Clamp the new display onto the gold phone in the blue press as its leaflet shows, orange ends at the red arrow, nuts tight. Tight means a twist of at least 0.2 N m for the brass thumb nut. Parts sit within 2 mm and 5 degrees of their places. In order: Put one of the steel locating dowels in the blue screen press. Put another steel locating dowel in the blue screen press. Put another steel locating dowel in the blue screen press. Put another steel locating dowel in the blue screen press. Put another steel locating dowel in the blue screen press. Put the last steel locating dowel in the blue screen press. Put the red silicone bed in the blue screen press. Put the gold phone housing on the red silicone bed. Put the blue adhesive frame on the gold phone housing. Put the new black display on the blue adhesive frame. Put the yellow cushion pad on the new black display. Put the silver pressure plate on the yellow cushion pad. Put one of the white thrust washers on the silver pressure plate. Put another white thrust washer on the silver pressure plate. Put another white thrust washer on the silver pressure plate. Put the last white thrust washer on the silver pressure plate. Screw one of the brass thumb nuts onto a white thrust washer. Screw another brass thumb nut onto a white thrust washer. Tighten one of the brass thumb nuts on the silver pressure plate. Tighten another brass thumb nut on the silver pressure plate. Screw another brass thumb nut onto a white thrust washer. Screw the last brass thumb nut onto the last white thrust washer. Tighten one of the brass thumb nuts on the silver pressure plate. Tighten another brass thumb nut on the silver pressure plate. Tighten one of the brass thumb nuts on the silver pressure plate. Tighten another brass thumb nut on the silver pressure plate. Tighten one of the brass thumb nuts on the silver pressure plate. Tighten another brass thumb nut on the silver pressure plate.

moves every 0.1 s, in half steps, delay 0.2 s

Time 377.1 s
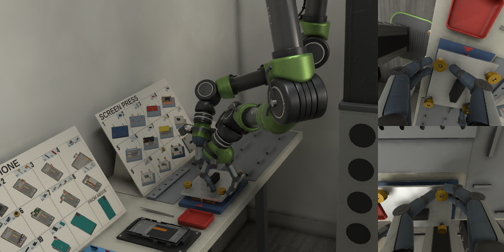C521 R500685635501600500542500591014t500482644i512512645m488516646e587599645 L511685595501600500406501533033t500525645i512475647m488474647e552593516

L502500491499410502500
L501498498499380502500
Rt500518493m500478490 L502498501498380503500
L502498501496414502500
hold
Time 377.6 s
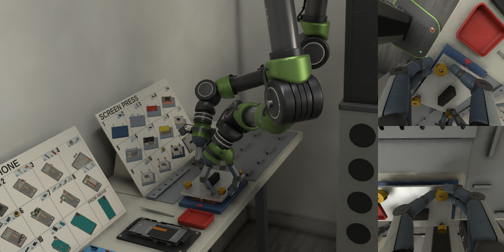C521 R500685635501600500542500591014t500482644i512512645m488516646e587599645 L511685593502600501402502482033t500526645i512476647m488475646e548595521

L503498500
hold
hold
L503498500500500500500i500501500
L502498501t500496500i500505500m500505500
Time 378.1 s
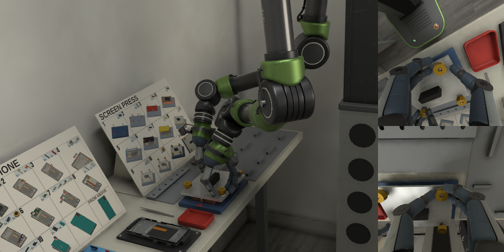C521 R500685635501600500542500591014t500482644i512512645m488516646e587599645 L511685593501600499410501456033t500526645i512476647m488475646e547596525

L502500504i500505500
Lt500496500i500505500m500505500
Lt500496500i500506500m500505500
Lt500496500i500505500m500505500
L503498500500502500500t500496500i500506500m500505500
L501498498500514500500t500501500i500501499m500501500
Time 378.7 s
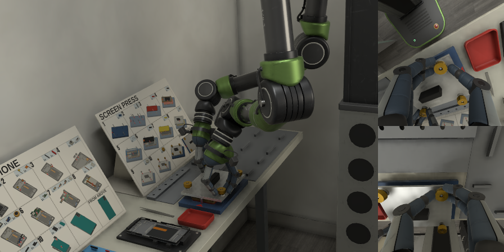C521 R500685635501600500542500591014t500482644i512512645m488516646e587599645 L511685594501600499410501456022t500521645i512482647m488481646e547596526

L501498498500526500500t500492497i500507497m500506498
L501500498502536501500t500483493i500513494m500512495
L502498501502536501500t500478489i500518492m500518492
L503498500502528501500t500480491
Lt500480491i500519492
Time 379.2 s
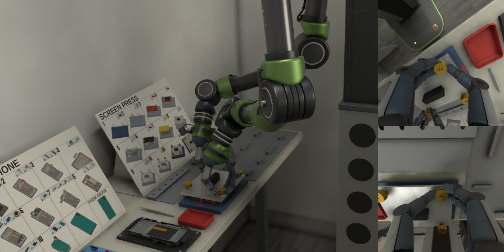C521 R500685635501600500542500591014t500482644i512512645m488516646e587599645 L510685594501600499405501470016t500518644i512485646m488484646e548595523

L503498500500506500500
Ri500492497m500477489
hold
hold
hold
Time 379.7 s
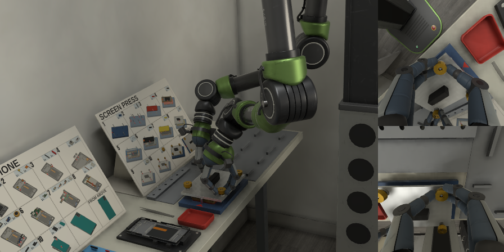C521 R500685635501600500542500591014t500482644i512512645m488516646e587599645 L510685594501600499402501478015t500517644i512485646m488485646e548595522

hold
L503496500
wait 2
L503496500500516500500
L503496500500530500500
L503496500502540501500
L503496500502544501500
L503496500502544501500
L503496500500546500500
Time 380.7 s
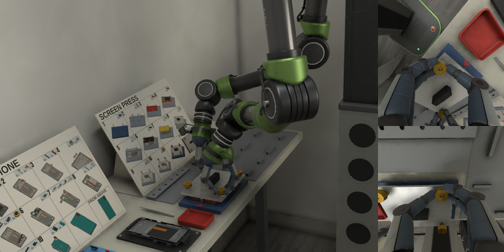C521 R500685635501600500542500591014t500482644i512512645m488516646e588599645 L510685594501600499400501494015t500517644i512486646m488485646e549594519

L504496501500546500500
L504496501500544500500
L503498500502530501500
L502498497
hold
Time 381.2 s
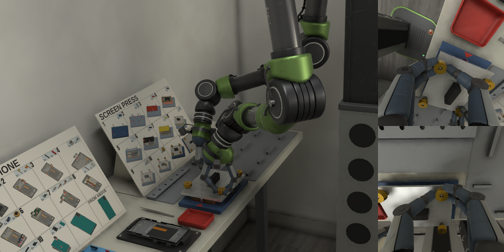C521 R500685635501600500542500591014t500482644i512512645m488516646e588599645 L510685594501600499403502526015t500517644i512485646m488486646e551593516

hold
hold
L504498495500516500500
L504498495500532500500
L504498495500542500500m500514494
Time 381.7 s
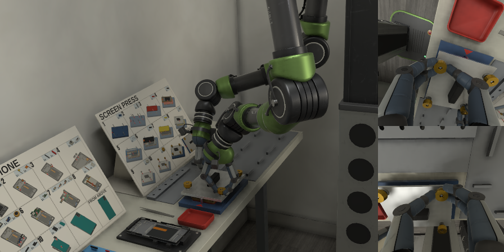C521 R500685635501600500542500591014t500482644i512512645m488516646e587599645 L510685594501600500404501530015t500517644i512485646m488486646e552592515

L502498494500546500500
L502498494500546500500
L502498494500546500500
L504498495500546500500
L504498495500544500500
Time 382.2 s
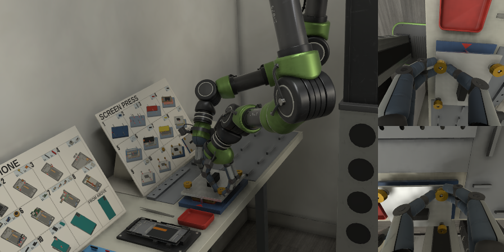C521 R500685635501600500542500591014t500482644i512512645m488516646e587599645 L510685594501600499416501554015t500518644i512484647m488486646e555591514

L504500495500532500500
hold
R505500496
hold
hold
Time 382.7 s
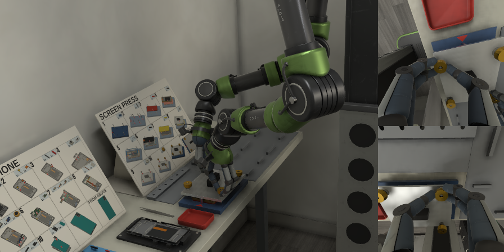C521 R500685635501600500542500591014t500482644i512512645m488516646e587599645 L511685595501600499433501574014t500517644i512484646m488487645e560591514

Rt500518493i500492497m500477488 L501500498500500500500
hold
Lt500481492i500521491m500512495
hold
L501500498500500500500
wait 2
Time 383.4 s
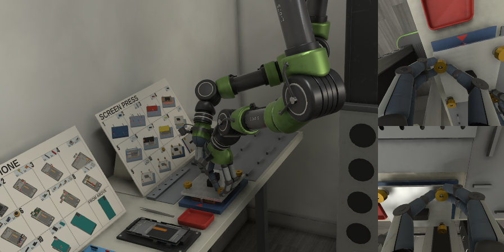C521 R500685635501600500542500591014t500482644i512512645m488516646e587599645 L511685595502600500433501574014t500517644i512484647m488487645e560591514

hold
Lt500482492i500520491
Lt500491497i500510497m500506498
Lt500501500i500500501m500499500
Lt500502500i500499500m500498500
Lt500503500i500498499m500498500
Lt500503500i500497499m500497500
Lt500505500i500494499m500492500
Lt500504501i500494500m500491500
Li500496500
Lt500502501i500499500m500497501
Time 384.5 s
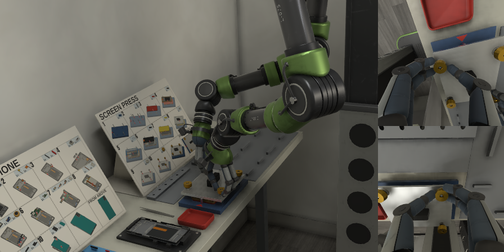C521 R500685635501600500542500591014t500482644i512512645m488516646e587599645 L510685595501600500433501574027t500523644i512478646m488480646e560591514

hold
L502498497
L502498494
L503498492499486502500
L504500495497464500500
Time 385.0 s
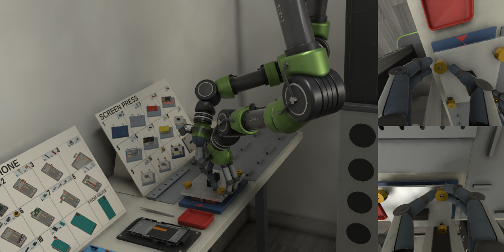C521 R500685635501600500542500591014t500482644i512512645m488516646e587599645 L510685594502600500433501574033t500525645i512475646m488475647e560591514

L502500497497444500500
L500498500499424502500
L500498500500406503500
L500498503500410503500
L500498503500440503500
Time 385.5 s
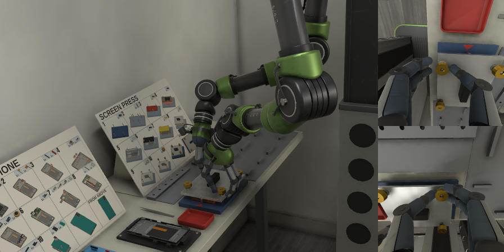C521 R500685635501600500542500591014t500482644i512512645m488516646e587599645 L511685593502600499408502540033t500525645i512475646m488475647e554592514

hold
hold
hold
hold
L502498501t500496500i500505500m500505500
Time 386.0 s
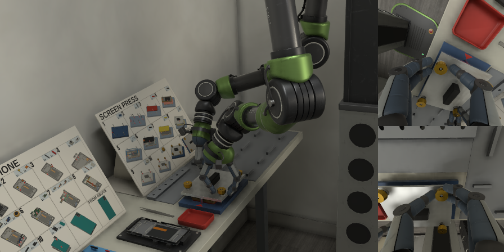C521 R500685635501600500542500591014t500482644i512512645m488516646e587599645 L511685594501600499401501515033t500525645i512475646m488475647e550593517

L500500503
Lt500495500m500506500
L502500501t500496500i500505500m500506500
Lt500496500m500506500
Lt500501500i500505500m500506500
L503498500500512500500t500499500i500501500m500501499
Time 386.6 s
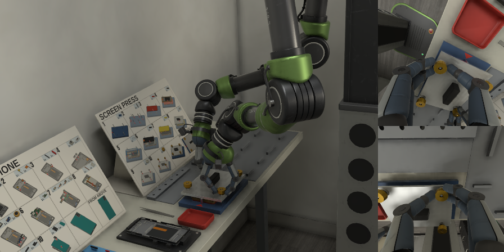C521 R500685635501600500542500591014t500482644i512512645m488516646e587599645 L510685594501600499401501515020t500520645i512482647m488483647e550593517

L503498500500526500500t500491497i500506498m500507497
L501498498500536500500t500481492i500512495m500513494
R507498498500502500500 L501498498502540501500t500477489i500517493m500517493
R507498498500512500500 L502498497502542501500
R507498498500522500500 L502498497502540501500i500518493m500517493
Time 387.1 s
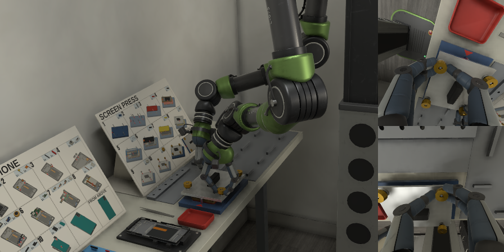C521 R500685635501600500542500591014t500482644i512512645m488516646e588599645 L510685595501600499405502532015t500517644i512484646m488485646e552592515

R507500498501520498500 L502498497500528500500t500480491
hold
hold
R507500498500502500500i500494498m500476488
hold
